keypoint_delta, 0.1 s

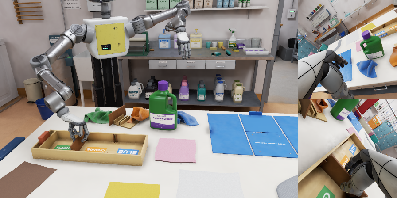R -385 679 1082, -1 97 -25, 100 -1 -7, 28, tips 15 28 134, 26 73 135, 7 73 135, -11 44 71. L 202 381 1603, 0 100 0, -21 0 98, 104, tips 9 10 133, 25 -112 135, 7 -113 135, -11 -113 131. Base. Camera 746, -1 40 92, 100 4 0

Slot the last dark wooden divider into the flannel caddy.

R500496500495501500504500499t500500500i500500500m500500499r500500499 L500500500m500500500 B500500500
